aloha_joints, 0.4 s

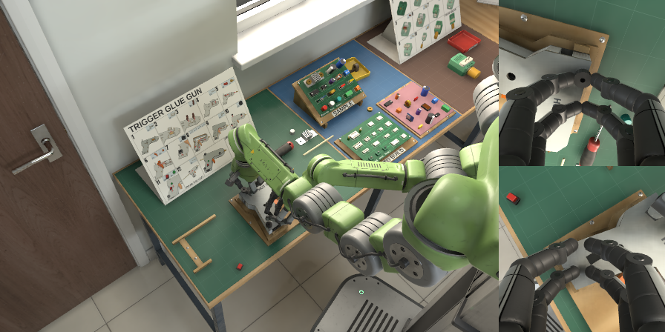R joints -30 -34 74 49 27 -67 91, 473 69 818, 38 37 -85, 70 -71 0, 6, tips 18 -11 147, 18 10 146, -18 11 146, -18 -11 146. L joints -17 30 23 35 36 -105 -134, 605 25 811, 1 -6 -100, 100 -5 1, 13, tips 18 15 145, 18 -14 146, -18 -6 143, -18 6 143. Torso joints 737. Base. Camera 122 643 2009, 36 -46 -81, -80 -61 0
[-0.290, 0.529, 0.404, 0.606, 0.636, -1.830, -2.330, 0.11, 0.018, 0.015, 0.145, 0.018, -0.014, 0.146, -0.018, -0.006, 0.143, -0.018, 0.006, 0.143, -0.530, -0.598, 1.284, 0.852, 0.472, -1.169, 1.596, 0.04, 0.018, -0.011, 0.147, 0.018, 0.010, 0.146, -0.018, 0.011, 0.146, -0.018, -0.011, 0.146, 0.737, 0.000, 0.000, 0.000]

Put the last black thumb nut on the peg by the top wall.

[-0.286, 0.537, 0.376, 0.629, 0.664, -1.877, -2.741, 0.00, 0.018, 0.006, 0.142, 0.018, -0.002, 0.141, -0.018, -0.001, 0.140, -0.018, 0.001, 0.140, -0.529, -0.593, 1.274, 0.846, 0.472, -1.162, 1.590, 0.04, 0.018, -0.011, 0.147, 0.018, 0.011, 0.146, -0.018, 0.011, 0.147, -0.018, -0.013, 0.147, 0.737, 0.000, 0.000, 0.000]
